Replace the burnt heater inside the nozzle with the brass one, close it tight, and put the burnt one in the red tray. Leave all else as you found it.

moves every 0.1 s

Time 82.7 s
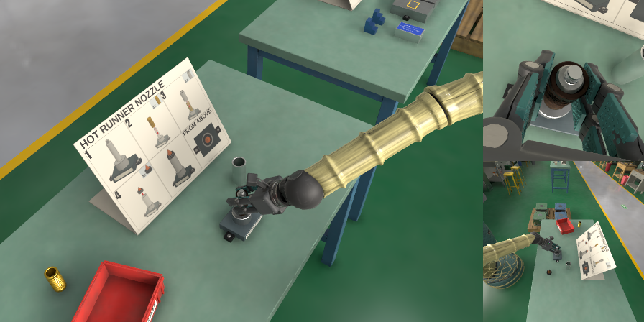C548 R500739430440570539555500584031e640648437

R500462499e511486492
R500456499e512484491
R497453498e509482489
R491457495e501482487
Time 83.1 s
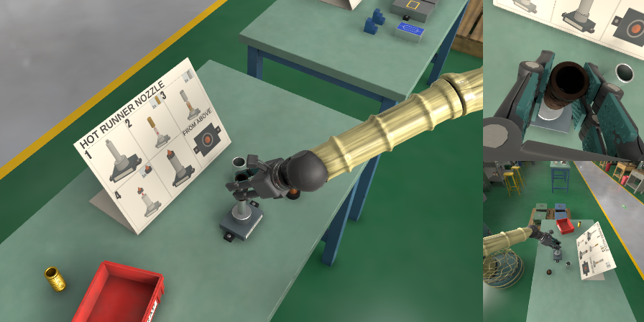C548 R500721429440570539555500584031e645642433

R476471487e480482483
R461487480e459483480
R452501476e448487478
R452508475e447493479
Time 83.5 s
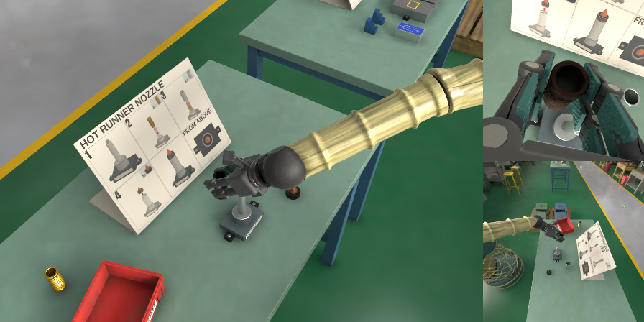C548 R485714422441571539555500584031e630634425

R454512475e447498479
R454515476e449501479
R455519476e449505480
R458523478e452509481
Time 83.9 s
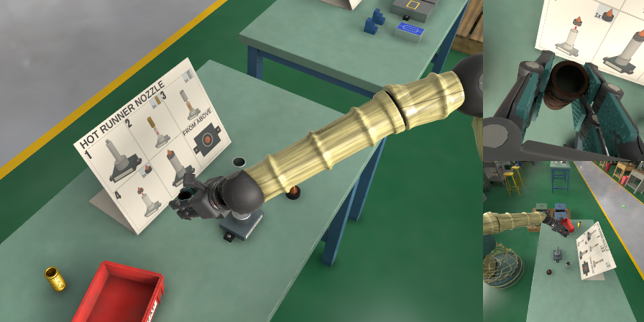C548 R464721413441571539555500583031e607635416

R467532483e457513485
R476542487e464518491
R487549493e472521498
R496549498e480521503
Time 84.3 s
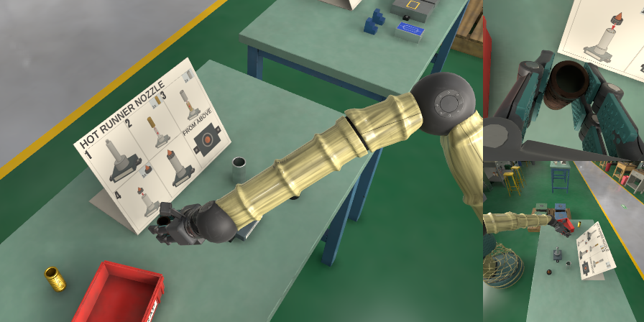C548 R453739407441570539555500583031e590642411

R501539500e486517504
R502526500e491512503
R502516499
R501509499
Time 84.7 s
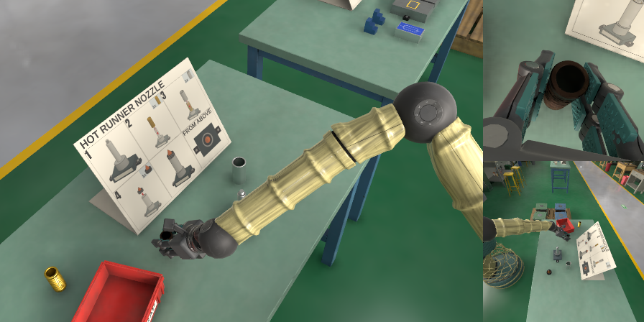C548 R453752407440570539555500584031e586647412

hold
hold
R500500500
hold
R500501500500500500534
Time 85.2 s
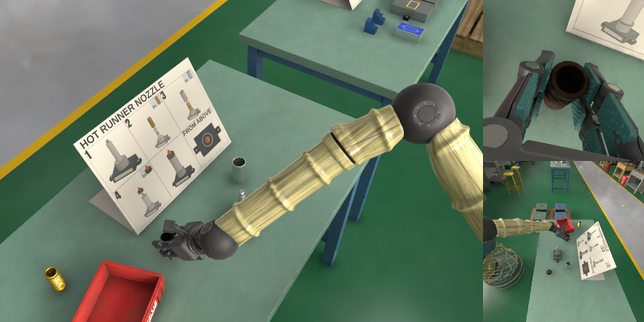C548 R453753407440570539555500584031e585648412

hold
hold
hold
R501497499
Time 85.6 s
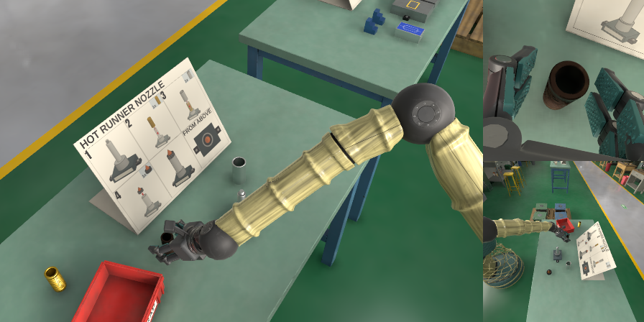C548 R453753407440570539555500584066e585648412

R505488496
R509477493e513487499
R509465488500499500500e516482498
R502460483500497500500e513481494
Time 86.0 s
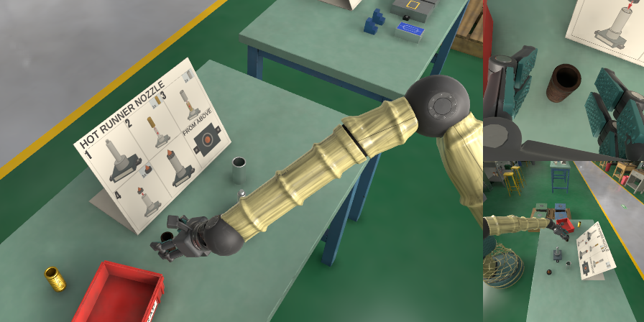C548 R456742403439570538554500584066e590643412

R481471481500495500500e496491488
R461488480500492499500e477504484
R450499481500491499500e467513483
R449501482500491500500e466517484
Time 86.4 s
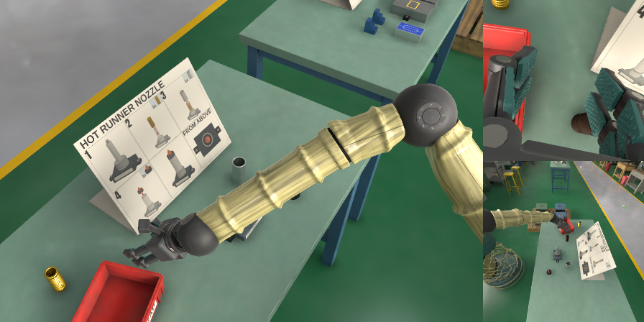C548 R439737395436571531544500590066e583643406

R450500482500491501500e467520485
R450500482500491501500e467523486
R449501482500490501500e467526486
R450502483500490501500e468529486
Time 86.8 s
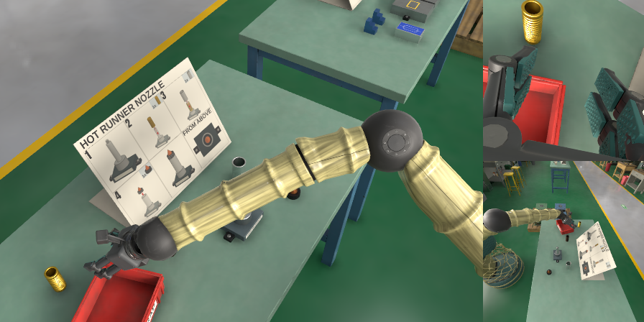C548 R417737388433571522531500595066e568652399

R450501482500491501500e467533486
R453501483500492501500e469535486
R463501487500493501500
R475501492500495501500
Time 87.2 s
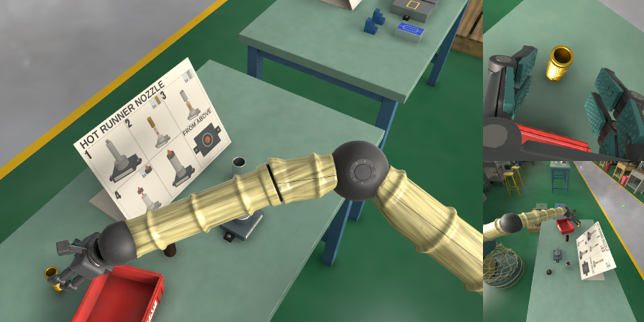C548 R399738382431571514520500598066e555666393

R488499497
R496499499501499501500
hold
hold
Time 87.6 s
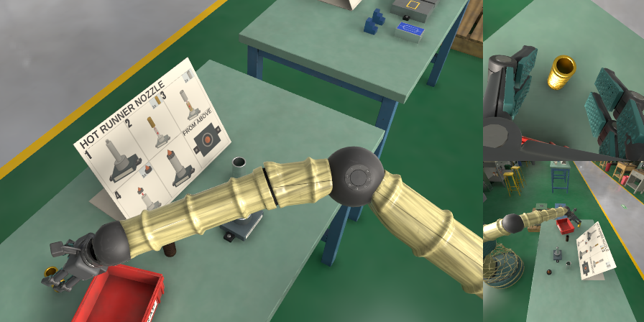C548 R397737382430570514519500598066e553669392

hold
hold
R494510500
R487520502
R482529503
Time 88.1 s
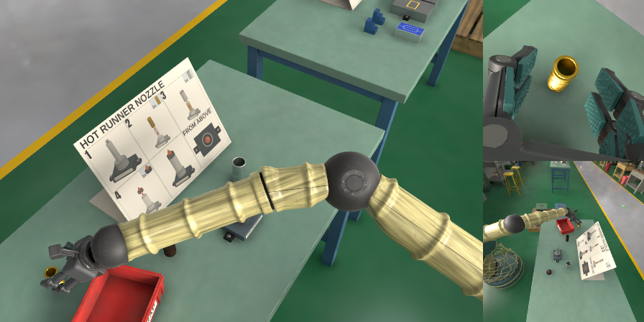C548 R394742382430570514519500598066e550673390

R481528504
R484524503
R487519502
R493510501
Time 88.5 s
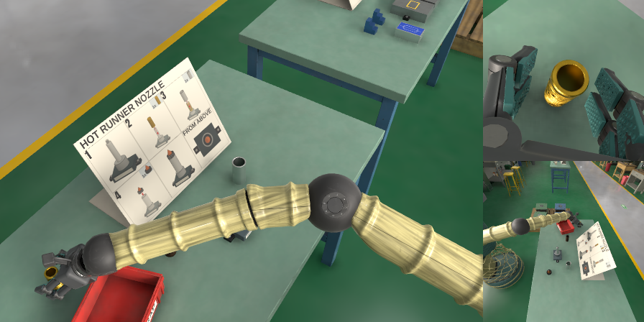C548 R387753384430570514519500598066e544684386

hold
R500498500
hold
R500500499500500500460
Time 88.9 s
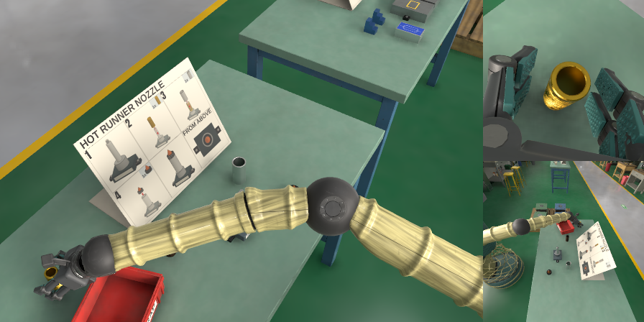C548 R386753384430570514519500598066e543685386

R500500499500500500460
R500499500500500500460
R500499500500500500460e501503503
R500500500500500500490
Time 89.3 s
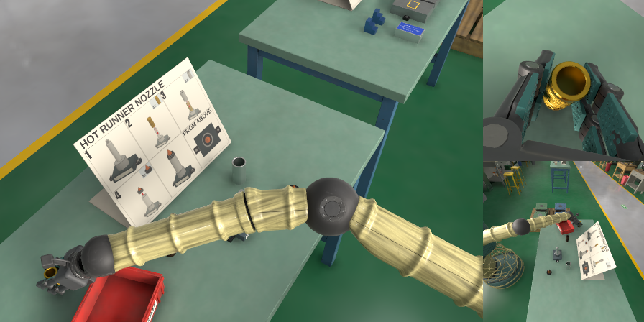C548 R386753384430570514519500598031e543685386

R500500500500500500490
R500497499500500500490
R501486500
R504473501
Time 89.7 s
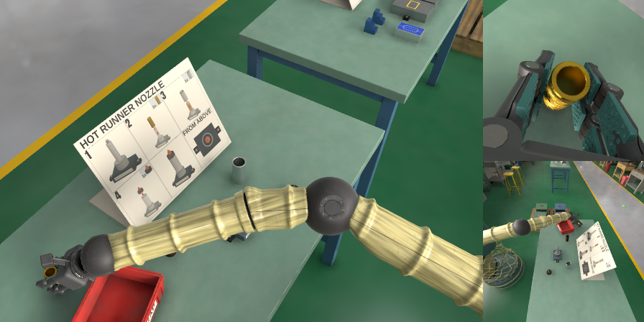C548 R386752384430570514519500598031e544684387

R515462505500501500500
R526460510500503500500
R538467517500504500500e532460526
R547479520500504500500e537462531
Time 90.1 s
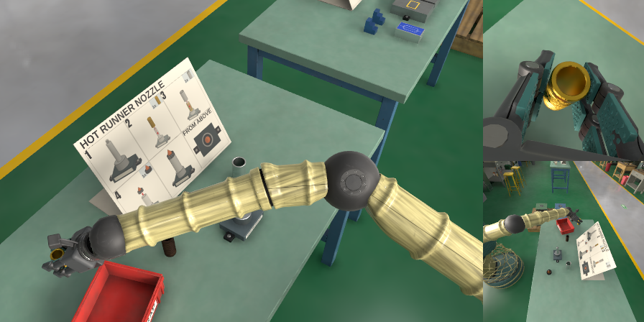C548 R397737388430570516522500597031e553669393

R550487522499505500500
R551487522499505499500
R550488521500505498500
R551488521500505499500e540473522
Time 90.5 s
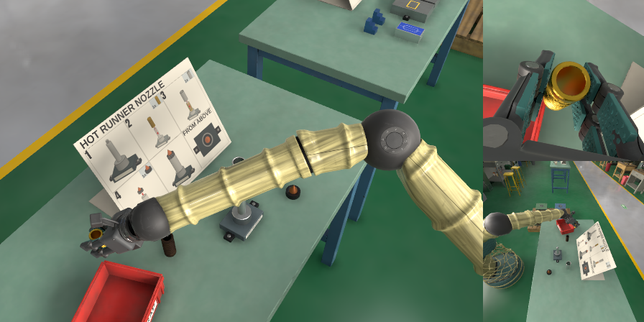C548 R418731397431570521529500596031e571654404

R550489522500505499500e541478523
R551489522500506499500e542480522
R551489521500506499500e542481521
R551488521500505499500e543483520
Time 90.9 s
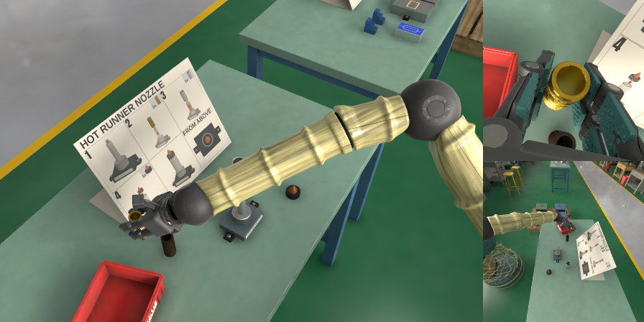C548 R440727406433570526537500593031e590644413

R550488521500505499500e544486519
R550489522500505499500e545490519
R550489522500506500500e546492519
R551488522500506500500e548494518
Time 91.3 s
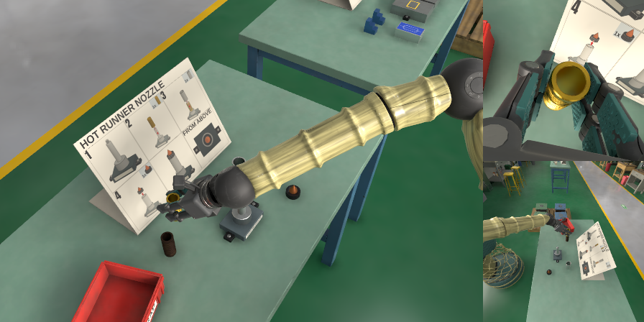C548 R462722415435569531543500590031e610639421

R551488521500505499500e548496517
R551489521500505499500e549499517
R551489521500506499500e550501516
R549490521500506499500e549505515
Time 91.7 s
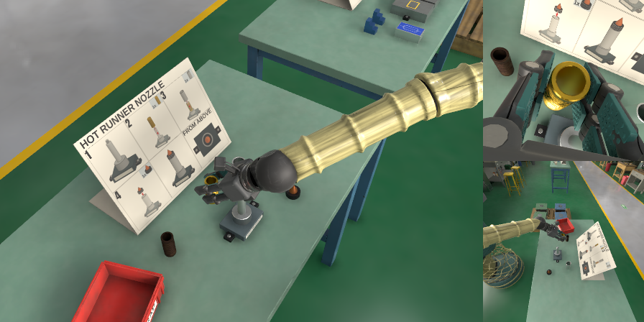C548 R484717424438570536550500587031e631639429

R544495519500505499500
R537502515500504499500
R522511509
R508515503
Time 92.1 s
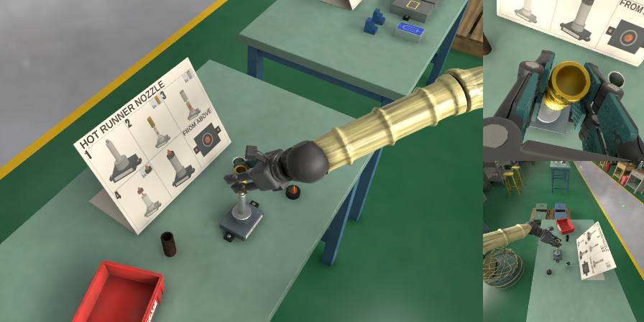C548 R500717430440570539554500584031e646642433

R501511500500501500500
hold
R501499499
hold
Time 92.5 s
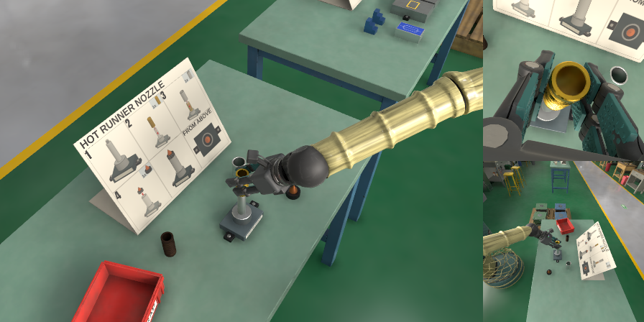C548 R500720430440570539555500584031e646643434

hold
hold
R500499499e499503502
R499501498
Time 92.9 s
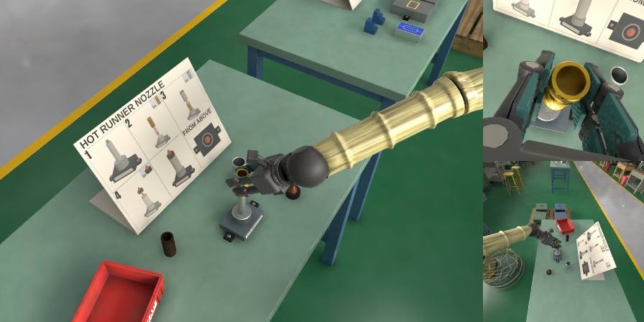C548 R500720430440570539555500584031e646643434

R499504498
R500505498
hold
hold
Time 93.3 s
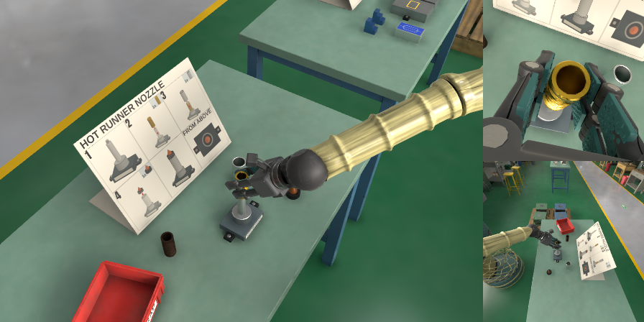C548 R500722430440570539555500584031e645644434

R500499500
hold
R500501499
R500509499
R500519499
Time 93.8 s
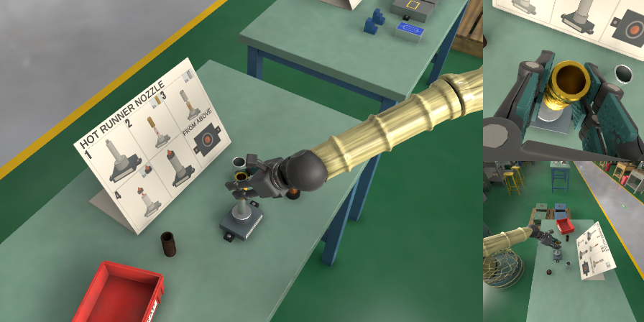C548 R499724430440570539555500584031e644644434

R500527499e492511506
R500530500e491514508
R500528500e491512507
R500523499e492510505
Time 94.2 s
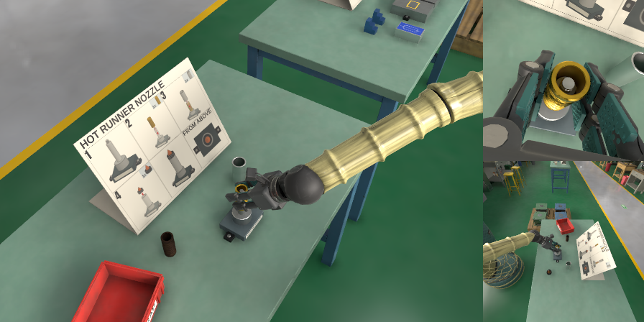C548 R499736430440570539555500583031e641649437

R500516499
R500509499
R500503499
hold
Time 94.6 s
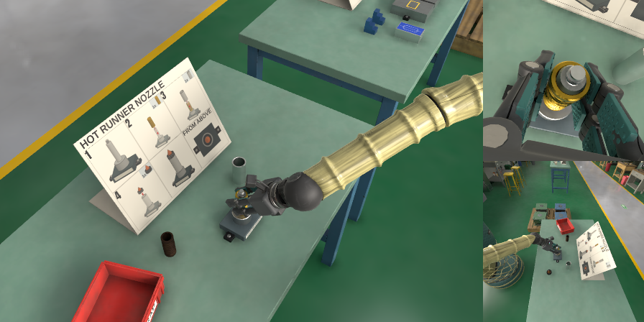C548 R499741430440570539555500583031e639651438

hold
R500499500
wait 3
R500500499500500500539
hold
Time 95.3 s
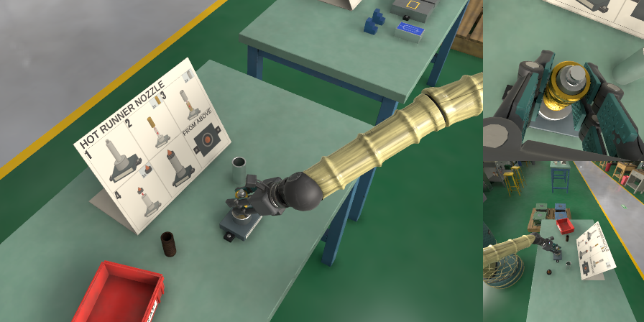C548 R499741430440570539555500583033e639651438

hold
hold
hold
hold
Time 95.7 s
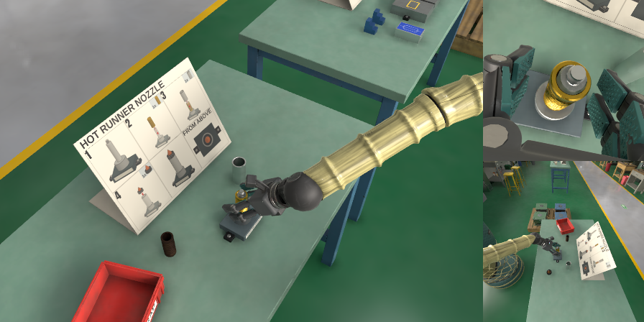C548 R499741430440570539555500583071e639651438

R501495499
R504486497
R508474494e514491496
R512460492e521488495
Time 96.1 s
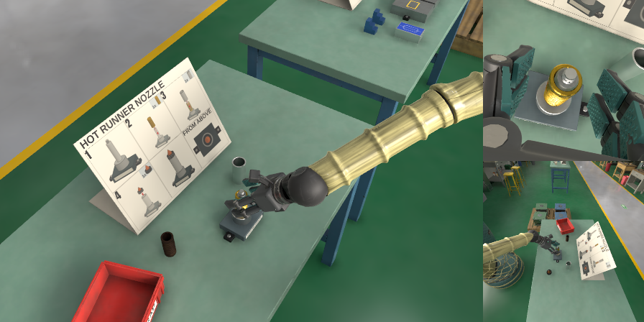C548 R502733428440570539555500584071e642649437

R513454495e525486494
R512455505e527489495
R509466520e524498500
R504486537e517510507
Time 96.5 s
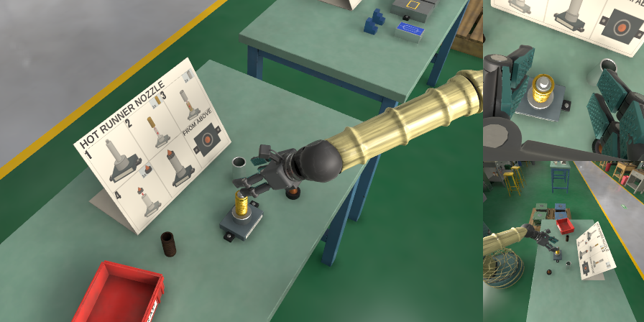C548 R506716433440570539555501584071e654645436

R499506546e509517511
R498522546e504522513
R498530541e500522513
R499534538e498522512
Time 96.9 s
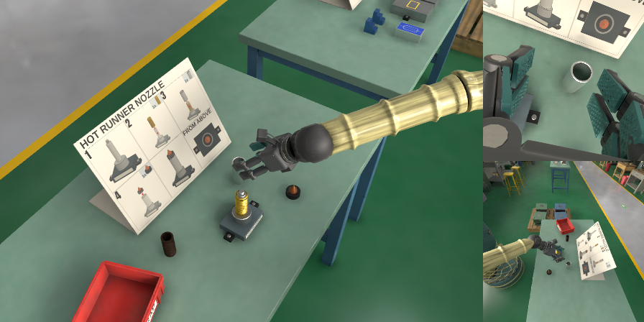C548 R506726452440570539555501584071e656654441

R499532533501500500500e498520510
R499525525e498516508
R499514515
R500506505
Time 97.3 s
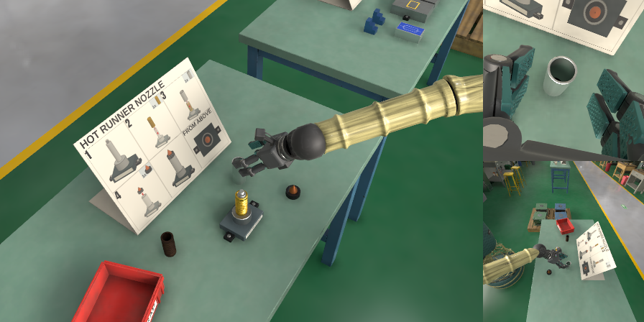C548 R506736462440570539555500584071e655660444

hold
hold
hold
R495508502
R490518505
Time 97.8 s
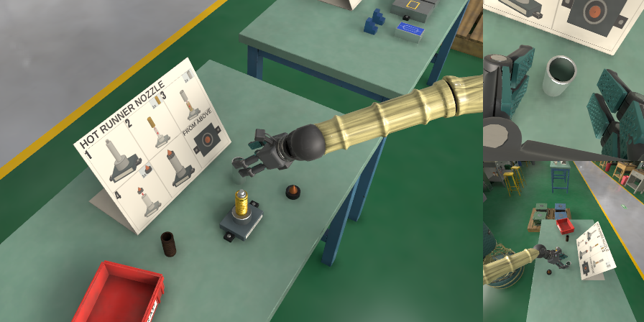C548 R505737462440570539555500584071e654660444

R486526507e481507502
R486527507e480509503
R488524506e482508502
R491517504
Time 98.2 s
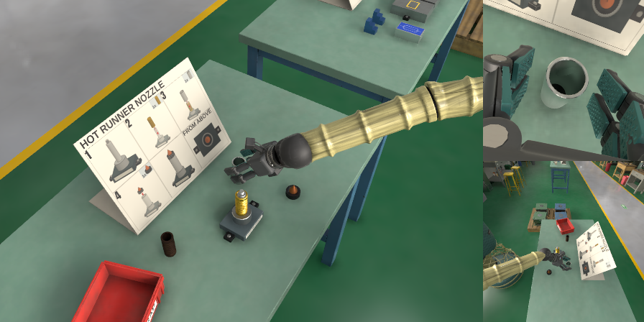C548 R499749466441570539555500583071e645663445

R495509502
hold
R500500499
hold
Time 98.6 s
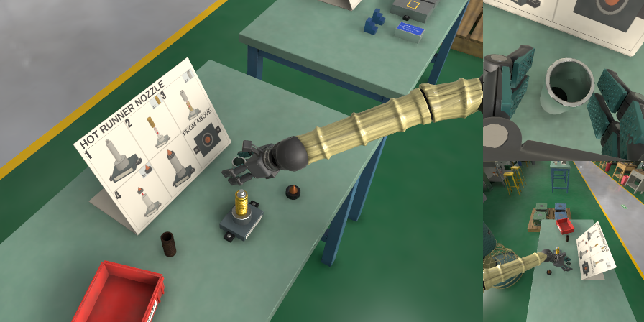C548 R498751467440570539555500584071e643664445

R500500499500500500460
R501499500500500500460
R501499500500500500460
R500499499500500500460
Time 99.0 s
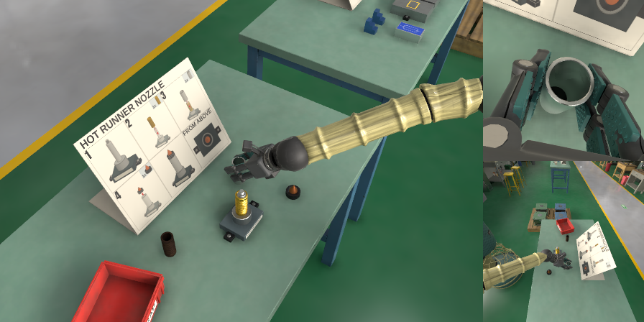C548 R498751467440570539555500584040e644664445

R500499499500500500490
R500499499500500500490
R500498499500500500490
R500488499
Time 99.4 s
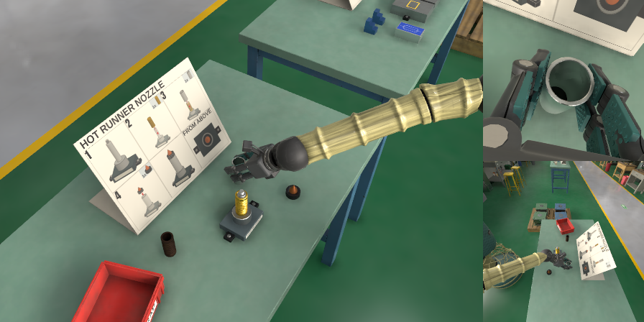C548 R498751467440570539555500584039e644664445

R500476498e506491497
R501462493e508486495
R501454488e509482492
R501453482e508480490
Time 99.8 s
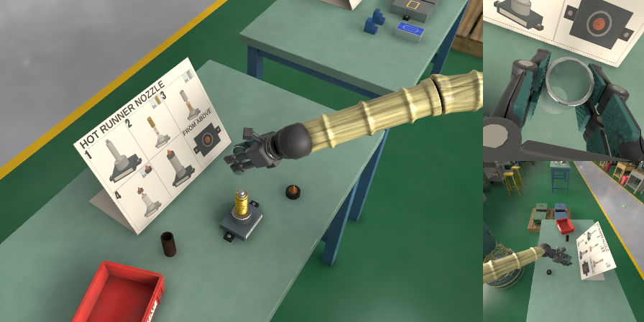C548 R498735463440570539555500584039e647658443

R501455476e507480489
R501457471e506479489
R502460467e504479488
R502464464e503479487
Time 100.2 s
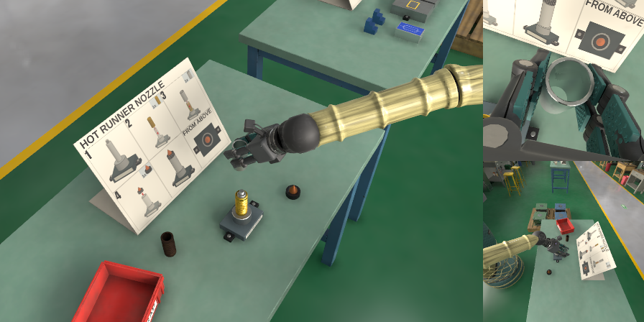C548 R499717451440570539555500584039e650649438

R502470460e500479487
R502482456e497481487
R502494455e493484488
R501507466e492492493
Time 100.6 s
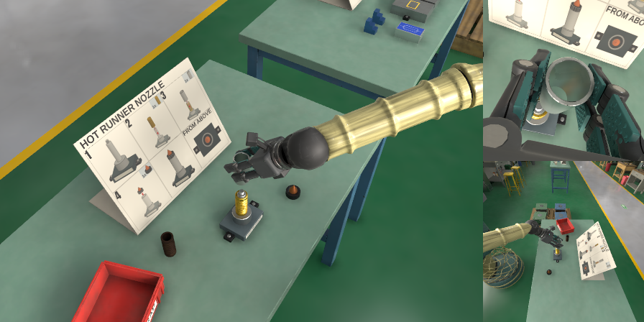C548 R500711433440570540555500584039e649641433

R500516481
R500520493
R500517498
R501508499
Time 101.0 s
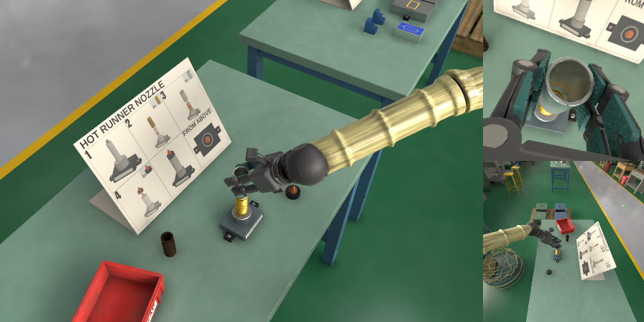C548 R500719430440570539555500584039e646641432

hold
hold
hold
R497501495505500497500
R496502492510500494500e478483485
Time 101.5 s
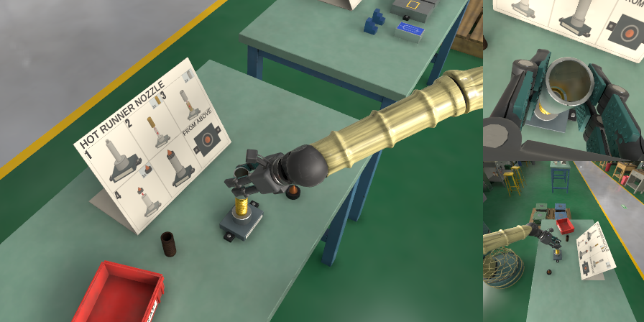C548 R499720430441570541555497584039e644640431

R497502494508500495500
R501501499502500499500
R504503505495500504500
R504505505491500506500
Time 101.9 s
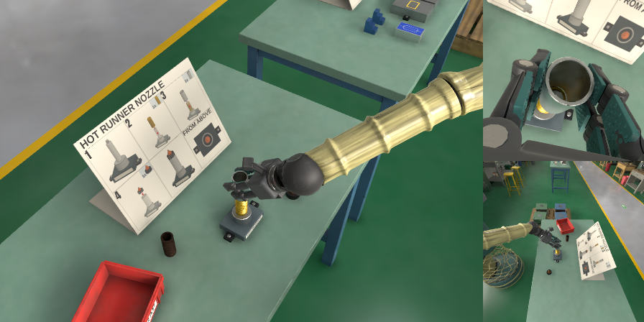C548 R499721429443570544555493583039e642639430

R502503502493500504500
hold
hold
hold
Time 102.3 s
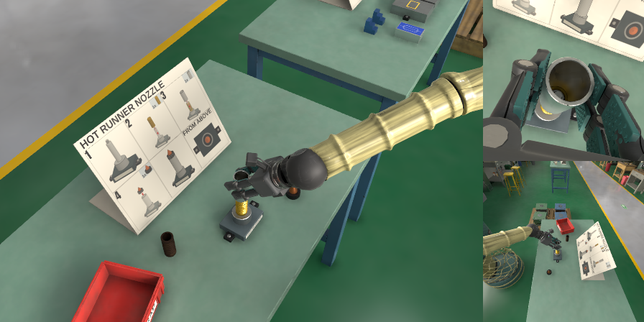C548 R499722430441570539555500584039e645642433

R500509499
R500519499e495509505
R500525499
R500527500
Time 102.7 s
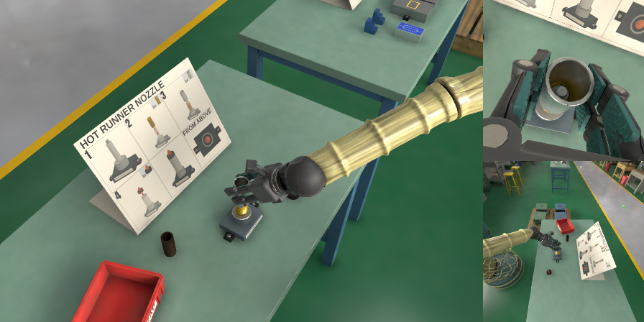C548 R500729430441570539555500583039e642645435

R500524499
R500520499e495510506
R501513499
R501508499
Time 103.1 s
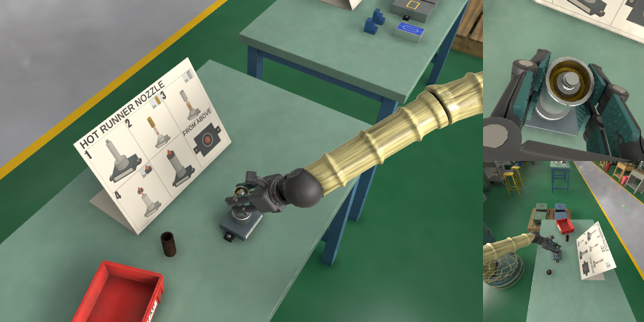C548 R500739430441570539555500583039e640649437

hold
hold
R500499500
hold
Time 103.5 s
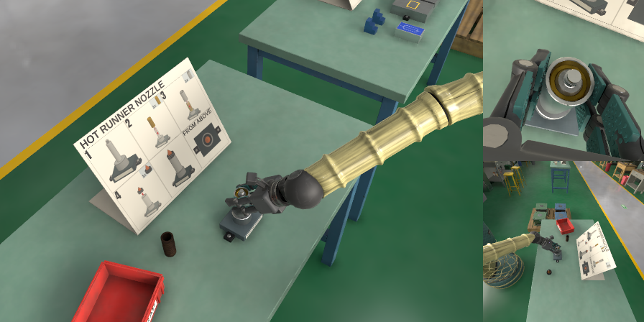C548 R500739430441570539555500583039e640649437

hold
hold
R500499499500500500532
hold
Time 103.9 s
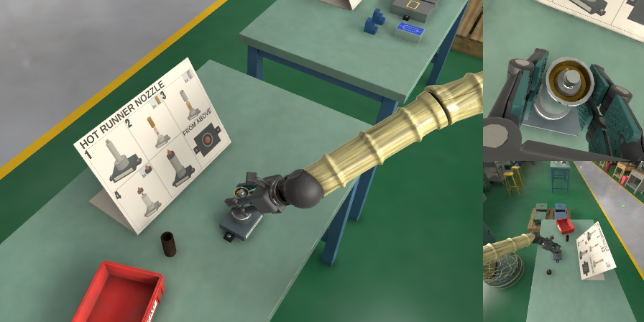C548 R500739430441570539555500583054e640649437

hold
hold
hold
R503492497
R508482494
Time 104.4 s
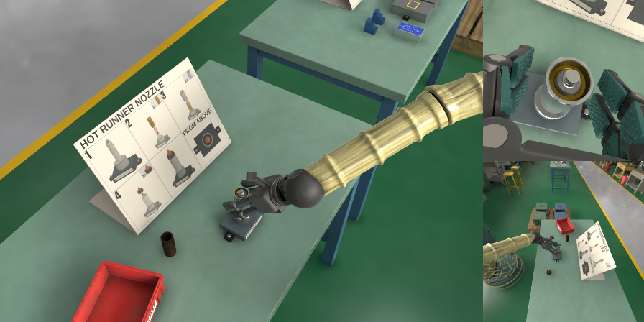C548 R500738429441570539555500583072e640648436

R517470492499499498500e524491497
R525463494498499496500e533490497
R528473504496498491500e532493498
R527493514493496486500e524502502
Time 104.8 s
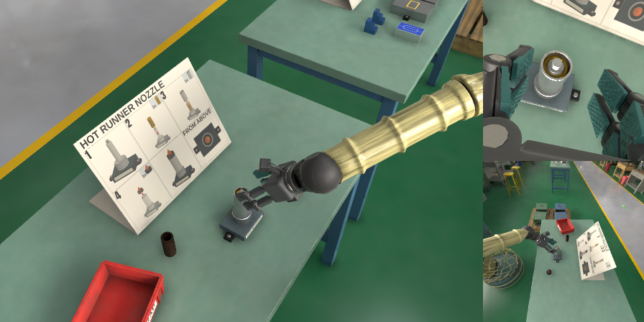C548 R510725428444575536553499585072e653644435

R525507521492495483500e517510506
R524512523492496482500e510513508
R524514522492496482500
R524516522491495483500
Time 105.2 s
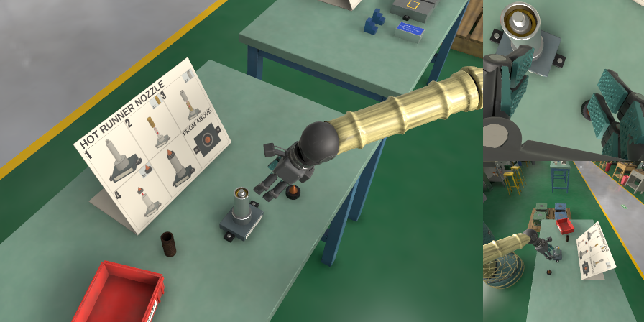C548 R520729437462590522546498589072e658650438

R524519523491495483500
R525522523492496482500e495514508
R524525522492496482500
R523526522493495483500
